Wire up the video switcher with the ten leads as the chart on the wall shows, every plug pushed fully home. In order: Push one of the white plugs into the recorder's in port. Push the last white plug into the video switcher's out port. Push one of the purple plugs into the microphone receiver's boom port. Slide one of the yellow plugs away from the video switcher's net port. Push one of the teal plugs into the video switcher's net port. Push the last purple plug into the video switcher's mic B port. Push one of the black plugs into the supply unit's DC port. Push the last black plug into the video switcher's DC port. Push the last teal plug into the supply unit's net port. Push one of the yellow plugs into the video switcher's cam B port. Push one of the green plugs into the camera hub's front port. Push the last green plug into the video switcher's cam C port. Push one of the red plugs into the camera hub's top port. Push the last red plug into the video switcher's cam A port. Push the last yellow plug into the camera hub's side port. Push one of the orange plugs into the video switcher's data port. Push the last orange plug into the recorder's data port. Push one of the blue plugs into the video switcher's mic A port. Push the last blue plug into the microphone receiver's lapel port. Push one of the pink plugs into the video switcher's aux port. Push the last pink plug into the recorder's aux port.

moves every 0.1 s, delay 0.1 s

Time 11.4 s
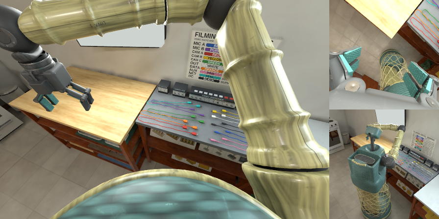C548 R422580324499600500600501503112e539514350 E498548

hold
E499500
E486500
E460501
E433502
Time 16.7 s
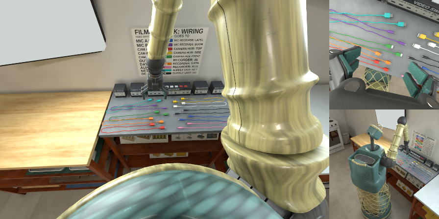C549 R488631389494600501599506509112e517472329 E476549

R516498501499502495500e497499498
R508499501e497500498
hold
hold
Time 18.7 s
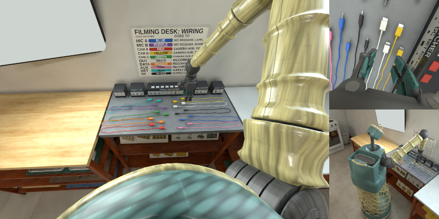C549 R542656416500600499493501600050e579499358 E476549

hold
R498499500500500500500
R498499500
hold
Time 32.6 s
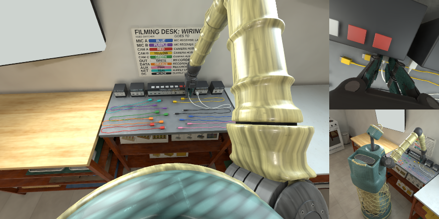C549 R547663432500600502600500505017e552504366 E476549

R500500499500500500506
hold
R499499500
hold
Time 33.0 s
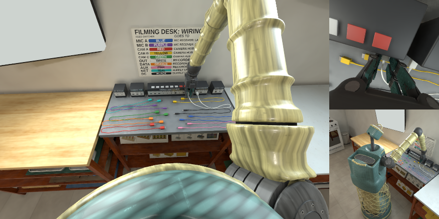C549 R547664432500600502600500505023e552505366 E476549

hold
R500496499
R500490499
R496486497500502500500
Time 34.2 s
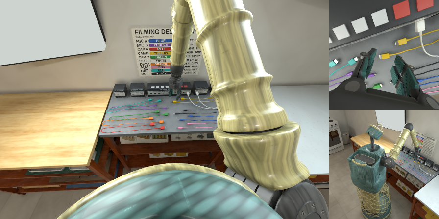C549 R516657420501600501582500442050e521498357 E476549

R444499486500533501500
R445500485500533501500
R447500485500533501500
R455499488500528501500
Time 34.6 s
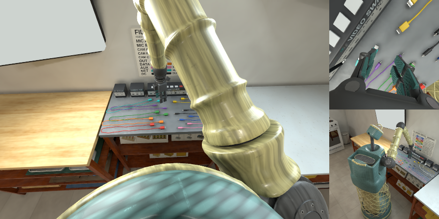C549 R492657414500600501543500410050e494500347 E476549

R467500491500520501500e474505485
R482501495499511501500e493501496
R494502499499505501500e504499503
R499502500e507499504
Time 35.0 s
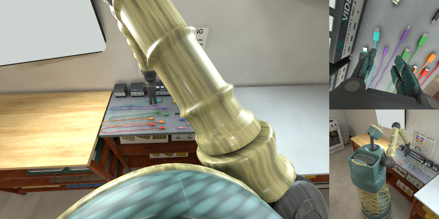C549 R480658410500600500517500401050e481503339 E476549

Re505499502
hold
R500499500
hold
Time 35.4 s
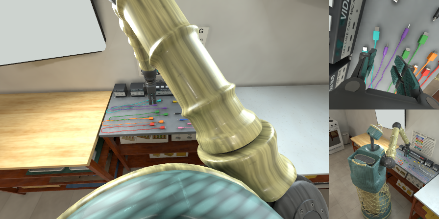C549 R480658410500600500517500401050e482502340 E476549

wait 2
R500500500
hold
R499500500
R499500500
hold
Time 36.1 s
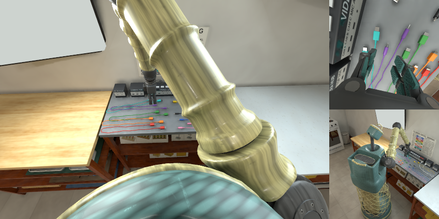C549 R479658410500600500517500401050e482503340 E476549

R500501500500500500470
R500510500
R500520500
R499527501
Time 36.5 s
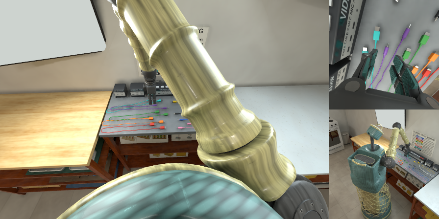C549 R479660411500600500517500401034e482504342 E476549

R499526501
R500518499
R500507500501499500480
R500502500
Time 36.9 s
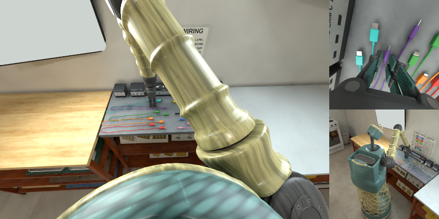C549 R479670411500600499517499401020e482511346 E476549

hold
hold
R500499499
R500492499
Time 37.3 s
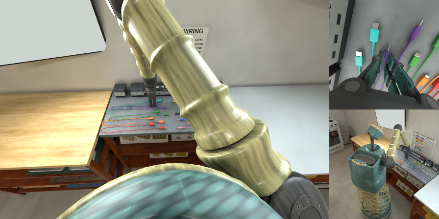C549 R479671411500600500517500402011e482511347 E476549

R498483500500499500500
R490468501500493500500
R479458502500486499500
R464462503499476499500e503480486
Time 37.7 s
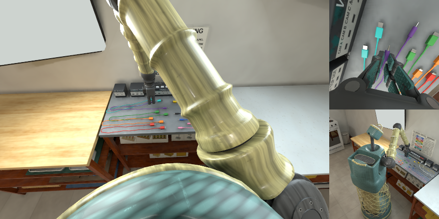C549 R476660411500600501525501403011e482506343 E476549

R451473505499467500500e508489497
R446486509500462500500e501501502
R443496508500460500500
R441500507500459501500
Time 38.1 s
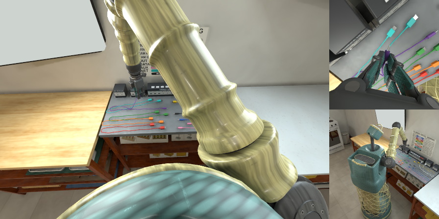C549 R455650414501600500570499428011e482501339 E476549

R441500507500459501500
R444501507500461501500
R448502507500464501500
R460506506500472501500
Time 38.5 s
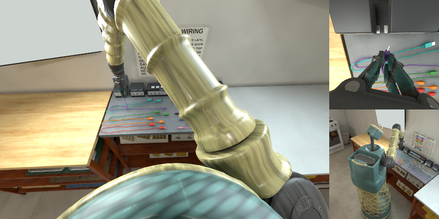C549 R429651417501600500598499481011e479510343 E476549

R474512505501482501500
R487522505501491501500
R496528505
R500525504
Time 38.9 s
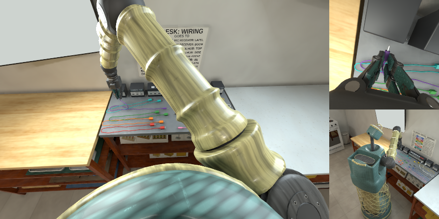C549 R419658419500600500600500506011e476520348 E476549

R501515502
R500506501
hold
hold
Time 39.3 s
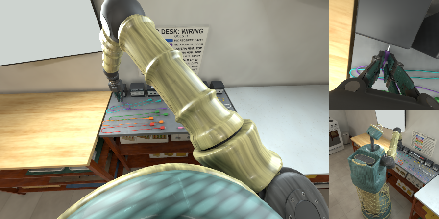C549 R419664421500600500600500505011e475525350 E476549

hold
hold
R500499500
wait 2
R501500500
hold
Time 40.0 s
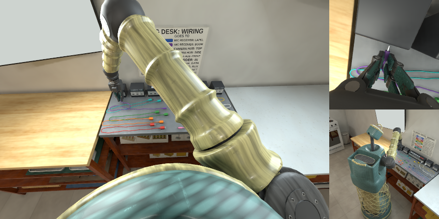C549 R419664421500600500600500505011e475525350 E476549

hold
hold
R500499501
R500499502
R500500504
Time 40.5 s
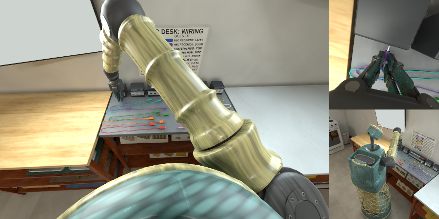C549 R420663421500600500600500505011e475525350 E476549

R499500506
R499500506
R500499507
R501499507501500500500
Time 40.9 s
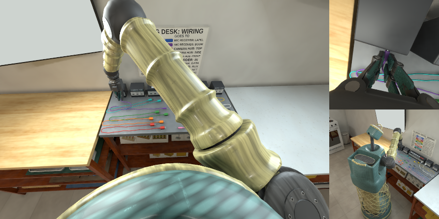C549 R419664423500600500600500505011e475527351 E476549

R500499508
R501499509499500500500
R501498510498500500500
R501499509
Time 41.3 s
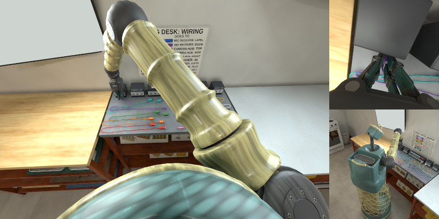C549 R419663426500600498600500506011e476529354 E476549

hold
R501499503
R501499501502501500500
R502499500
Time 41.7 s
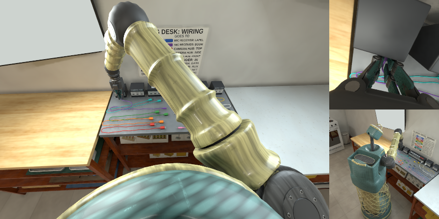C549 R419663426500600497600501506011e477530354 E476549

R502499499
R501499498
hold
hold
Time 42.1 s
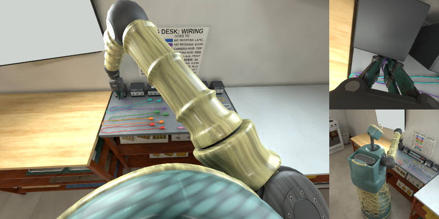C549 R419664425499600499600501506011e477529353 E476549

R501499499500500499510
R501499499500500499506
hold
R500500499
R500497499
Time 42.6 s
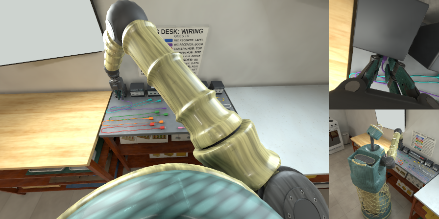C549 R419663425500600499600500506017e476529353 E476549

R500490499
R504486497500498500500
R512487494500495500500
R526490492500490500533
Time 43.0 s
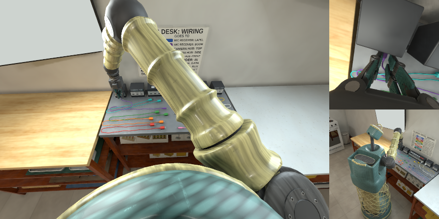C549 R420660425500600499600500507017e477526352 E476549

R542495491500483500500
R552498494500479500500
R557499496500477500500
R559500497500475500500
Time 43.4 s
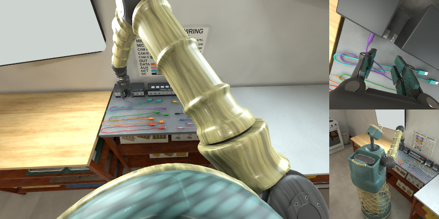C549 R437657422500600499595500530050e488515354 E476549

R559500497500475499500
R559499498500475499500
R559499498500475500500
R560500498499476500500
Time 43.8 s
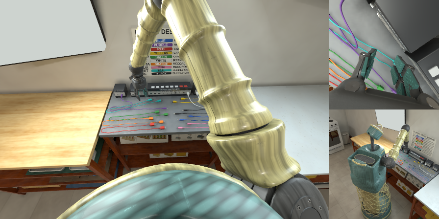C549 R463657421500600500577500564050e509507360 E476549

R559500499499476499500
R559500500500475499500
R558499500500475500500
R558500500500476500500e559499505
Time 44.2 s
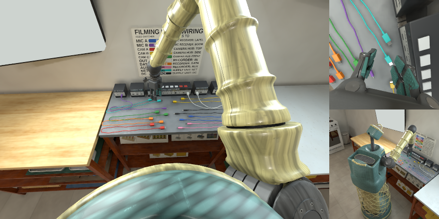C549 R489657420500600500547500588050e533503364 E476549

R557500500500477499500e558500502
R549500500500480499500e549501500
R535499500500485500500e536501498
R521499500500490500500
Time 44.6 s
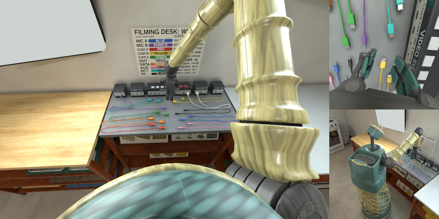C549 R514658421500600500514500599050e558503365 E476549

R509501500
R503501500
hold
hold
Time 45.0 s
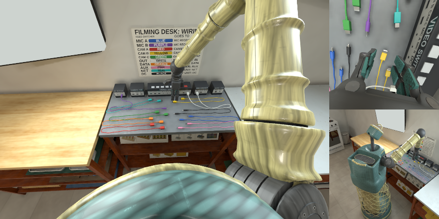C549 R520658421499600500505500600050e565503364 E476549

R498499500
R498500500
hold
hold
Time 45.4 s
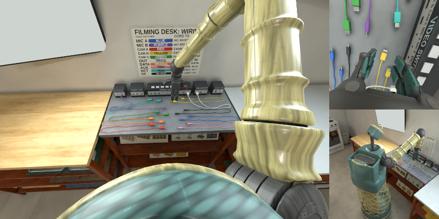C549 R520658421500600500505500600050e564503365 E476549

R500500499
hold
R499500499
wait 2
R503502499500500500475
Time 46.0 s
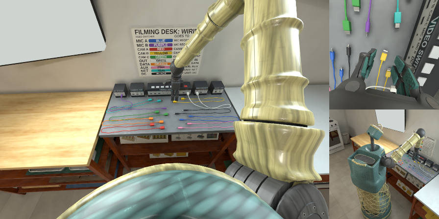C549 R519658420500600500505500600050e564503365 E476549

R507505499
R511511498500501500500
R512516498
R507522499500501500500
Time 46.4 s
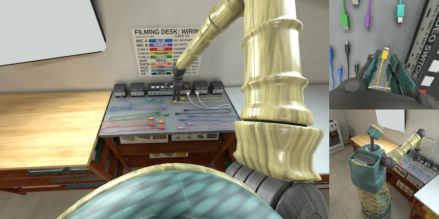C549 R523662420500600500506500600025e565505365 E476549

R502524500
R501517499
R500507499
hold
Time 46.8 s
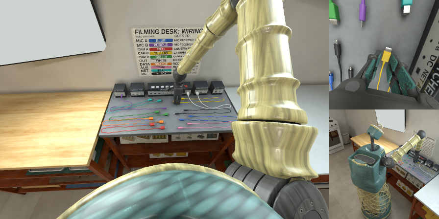C549 R525670420500600500506500600025e564510369 E476549

R500500499
R500500500500500499475
hold
R499499500500500500500
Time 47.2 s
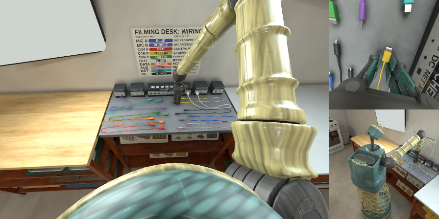C549 R524671420500600500506500600017e563511369 E476549

hold
R500499498
R499498494
R497496489
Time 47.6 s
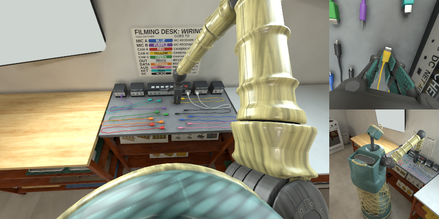C549 R524670419500600500506500600017e563510369 E476549

R495495480
R493496473
R492498471
R493501472
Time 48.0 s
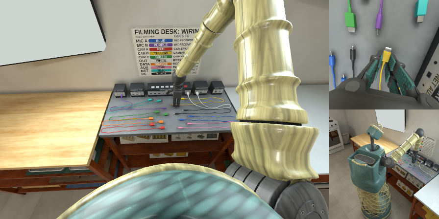C549 R522669410500600501506499600017e559506367 E476549

R494503478
R496504485
hold
R500500498
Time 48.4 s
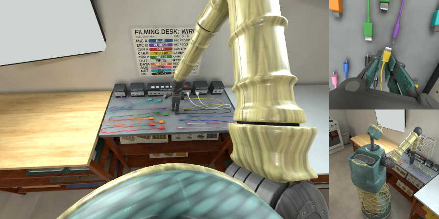C549 R520670401500600500506500600017e552502365 E476549

hold
hold
R499500500500500500510
R499500500500500500506
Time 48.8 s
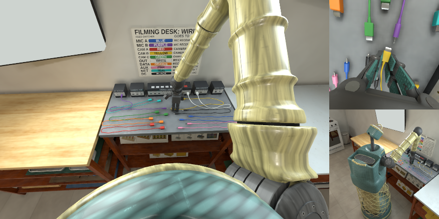C549 R520670401500600500506500600017e552502365 E476549

hold
hold
R500499500
R500493500
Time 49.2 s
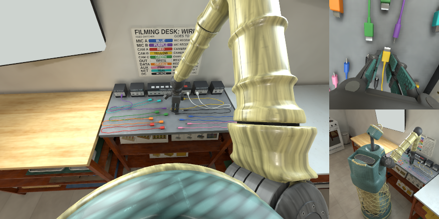C549 R520670401500600500506500600023e552503365 E476549

R499487499500501500500
R497482497500507500500
R494480496500514500527
R488478501500526500500
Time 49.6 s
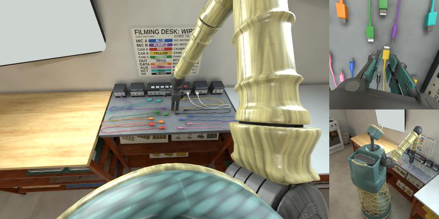C549 R519664401500600500514500599023e553499362 E476549

R484480506500536500500
R482488510500542500500
R481496512500544500500
R481500513500544500500e466503499
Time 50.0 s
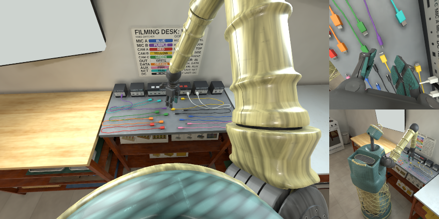C549 R512658404500600500565500576050e543492357 E476549

R481500514500544500500e466504498
R481500513500544500500
R481500513500544500500
R480499513500544500500
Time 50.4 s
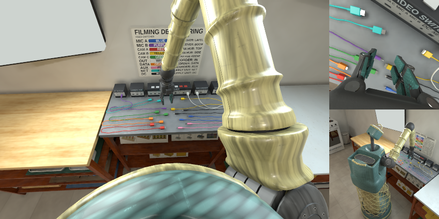C549 R504658410500600500598500518050e526494356 E476549

R481499513500545500500
R481500513501544500500
R481500513501544500500
R481499513501544501500
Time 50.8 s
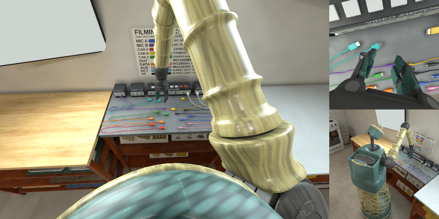C549 R495658415500600500587500451050e509498353 E476549

R482500512500542501500
R485500510500534500500
R489500507501525500500
R494500504501514500500
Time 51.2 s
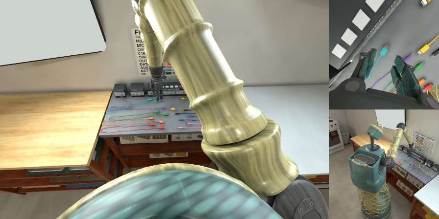C549 R488658420500600500546500411050e493503349 E476549

R498500502
hold
R500500499500500500500
R500500499
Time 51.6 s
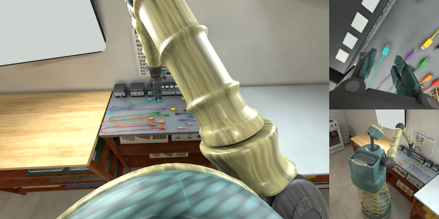C549 R487658421500600500538500408050e490505348 E476549

hold
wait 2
R500499500
hold
hold
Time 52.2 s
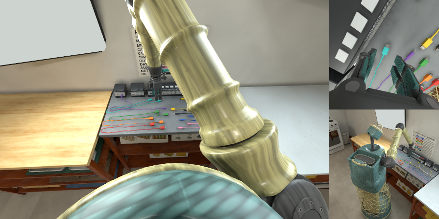C549 R487658421500600500538500408050e490505348 E476549

hold
R500500500500500500478
hold
hold
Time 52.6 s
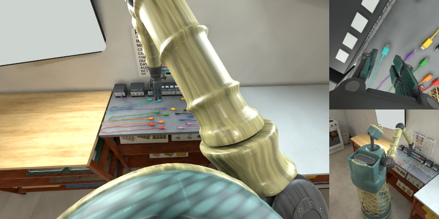C549 R487658421500600500538500408034e490505348 E476549

hold
R500505499
R500515499
R500523500500501500500
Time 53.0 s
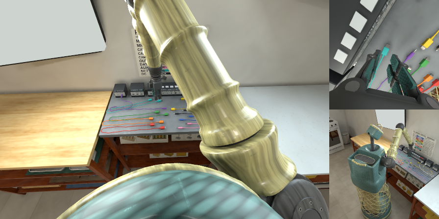C549 R487660421500600500538500408028e490505348 E476549

R501527500
R500522500
R500512500
R500504500500500500472
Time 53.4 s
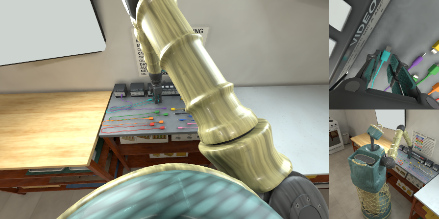C549 R487670421500600500537500407028e490512353 E476549

hold
hold
hold
R500495499
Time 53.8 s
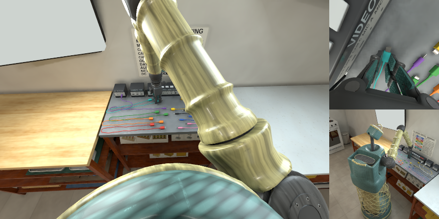C549 R487671421500600500537500407017e490513354 E476549

R500486499
R504474500500495500500
R512461501500488500500
R522459501500479500500
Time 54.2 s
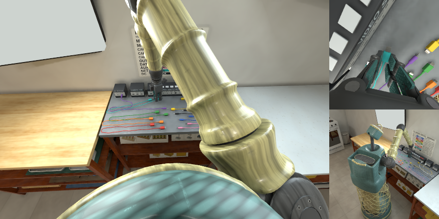C549 R489662421500600500543500410017e491509351 E476549

R533469502500468500500
R540483503499461499500
R542494503499459499500
R542498503500458500500
